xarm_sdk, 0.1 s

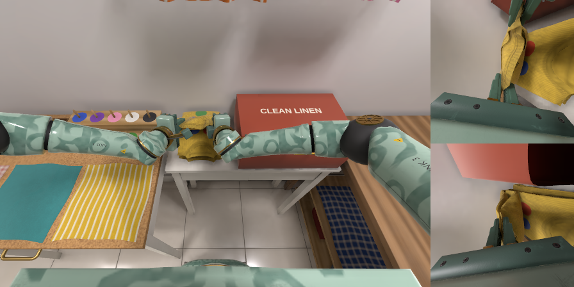R 600 2 132, 86 21 -46, -47 -1 -88, 7. L 588 124 141, 85 -27 -46, -48 -1 -88, 7. Base. Head 0 54. Camera 142 0 635, 58 0 -81, 0 -100 0
right.set_servo_cartesian([600.2, 1.9, 132.5, -117.5, 5.2, -79.1])
right.set_gripper_position(52)
left.set_servo_cartesian([587.5, 123.7, 140.6, -117.5, -8.0, -103.5])
left.set_gripper_position(56)
base.move(0.0, 0.0, 0.0)
head.move(0.1, 54.5)

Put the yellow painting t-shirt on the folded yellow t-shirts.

right.set_servo_cartesian([587.6, 1.9, 117.7, -116.6, 5.0, -78.5])
right.set_gripper_position(32)
left.set_servo_cartesian([573.9, 122.8, 123.8, -116.6, -7.8, -103.6])
left.set_gripper_position(39)
